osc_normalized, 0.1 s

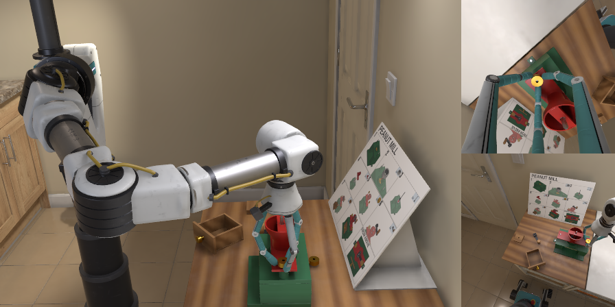R 506 -313 117, 0 6 -100, -30 95 6, 25, tips 0 -21 199, 14 8 200, -17 10 200. Camera 430 -1231 779, -2 92 -40, 100 0 -6

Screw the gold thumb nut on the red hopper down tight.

[0.001, -0.002, -0.001, 0.000, 0.000, 0.000, 0.93, 0.000, 0.029, -0.007, -0.034, -0.021, -0.014, 0.035, -0.022, -0.013]
